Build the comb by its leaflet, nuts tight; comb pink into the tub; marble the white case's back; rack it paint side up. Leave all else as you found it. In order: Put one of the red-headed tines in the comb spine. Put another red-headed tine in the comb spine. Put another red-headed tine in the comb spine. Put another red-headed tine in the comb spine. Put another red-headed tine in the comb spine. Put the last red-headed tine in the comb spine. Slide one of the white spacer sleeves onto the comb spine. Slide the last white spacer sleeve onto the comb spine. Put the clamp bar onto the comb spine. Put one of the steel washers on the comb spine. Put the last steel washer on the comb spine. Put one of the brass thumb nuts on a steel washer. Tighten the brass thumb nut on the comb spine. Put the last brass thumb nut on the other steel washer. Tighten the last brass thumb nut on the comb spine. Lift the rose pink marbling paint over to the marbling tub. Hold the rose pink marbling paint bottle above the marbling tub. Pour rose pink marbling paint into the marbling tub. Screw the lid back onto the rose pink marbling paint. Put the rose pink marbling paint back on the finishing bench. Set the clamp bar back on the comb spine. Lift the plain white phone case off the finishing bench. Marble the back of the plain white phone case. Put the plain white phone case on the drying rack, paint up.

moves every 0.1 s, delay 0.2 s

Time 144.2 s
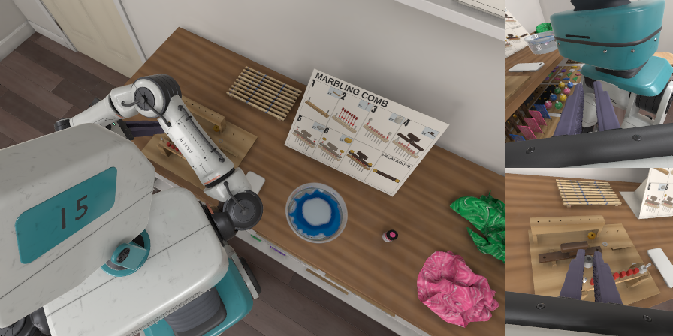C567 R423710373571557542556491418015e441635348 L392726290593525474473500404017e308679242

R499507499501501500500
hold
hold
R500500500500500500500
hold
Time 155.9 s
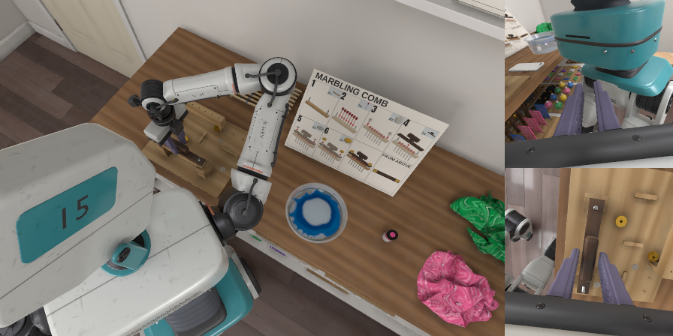C567 R437717360501600499551500586032e511641366 L392726290593525474473499404017e308679242

R504480502
R513486505500501500500
R523494510500502500497
R536506516500503500500
R545516520500503500500
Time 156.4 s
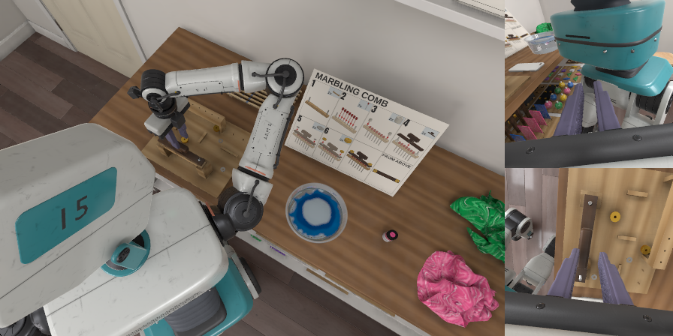C567 R441709362500600499552500585032e514640364 L392726290593525474473499404017e308679242

R548522521500503500500e542525483
R548524520501504499500
R541527519501503499500
R532532516500503499500
R518533514
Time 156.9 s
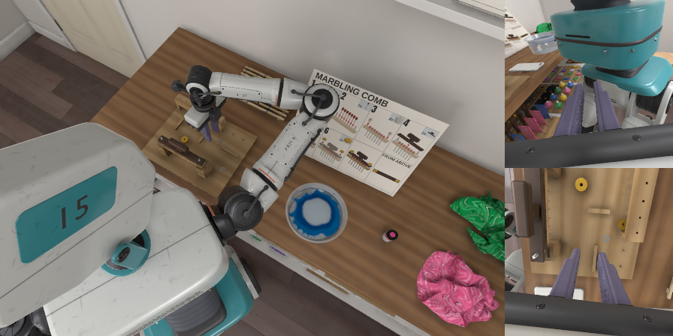C567 R465719373499600500558501582029e536652356 L392726290593525474473499404017e308679242

R505531512
R493525511
R488519510501500500500
R489511508
R492505506
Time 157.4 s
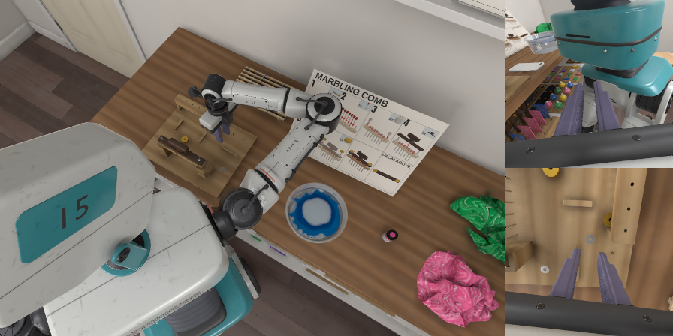C567 R469735380500600499559500581029e540659354 L392726290593525474473499404017e308679242

hold
hold
R500500500
hold
R500501500
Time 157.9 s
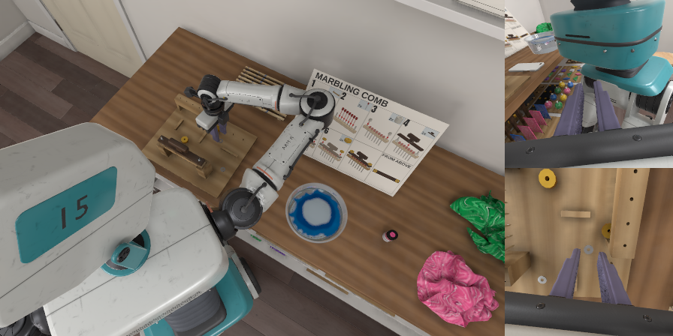C567 R467737382500600500559500581029e537659357 L392726290593525474473499404017e308679242

R500504500e500498500
R500507499e498498501
R500511500
R500514500
R500515500
R499513500
